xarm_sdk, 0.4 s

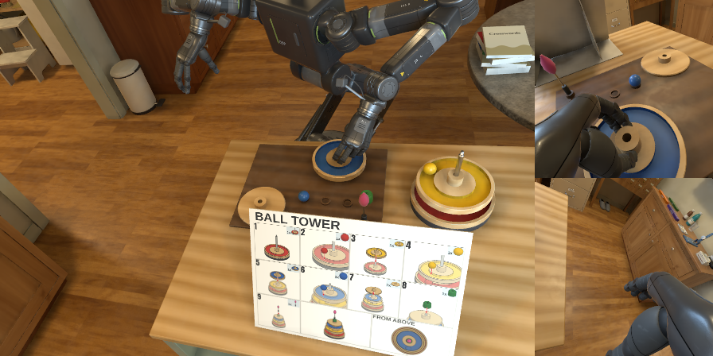R 502 38 262, 0 0 -100, 100 0 0, 96, tips 15 -12 123, 21 106 124, 4 106 125, -13 107 122, -28 104 102. L 339 440 60, 19 -37 -91, -88 -47 1, 26, tips 14 -26 124, 25 -68 125, 6 -68 126, -10 -40 61, -21 -40 55. Base. Camera 933 1018 885, -34 -60 -73, -74 65 -19
right.set_servo_cartesian([501.8, 38.2, 261.6, -179.9, 0.1, 90.0])
right.set_gripper_position(850)
right.move_thumb(14.9, -12.0, 123.1)
right.move_index(21.1, 105.7, 124.2)
right.move_middle(3.9, 106.3, 125.3)
right.move_ring(-12.5, 106.7, 121.6)
right.move_little(-28.1, 104.4, 102.2)
left.set_servo_cartesian([338.8, 440.4, 59.9, 179.7, -24.9, -61.9])
left.set_gripper_position(233)
left.move_thumb(14.3, -26.4, 123.9)
left.move_index(24.5, -67.8, 125.3)
left.move_middle(6.3, -67.8, 125.5)
left.move_ring(-9.6, -40.0, 60.6)
left.move_little(-20.6, -39.9, 54.6)
base.move(0.0, 0.0, 0.0)

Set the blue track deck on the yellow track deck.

right.set_servo_cartesian([501.3, 37.7, 261.9, -179.9, 0.1, 90.0])
left.set_servo_cartesian([326.7, 486.8, 143.0, 180.1, -25.1, -52.6])
left.set_gripper_position(102)
left.move_thumb(18.8, -58.0, 112.3)
left.move_index(21.4, -51.4, 120.2)
left.move_middle(5.5, -51.9, 118.8)
left.move_ring(-9.5, -40.9, 57.4)
left.move_little(-20.8, -40.3, 52.0)
base.move(0.1, -0.1, 0.0)
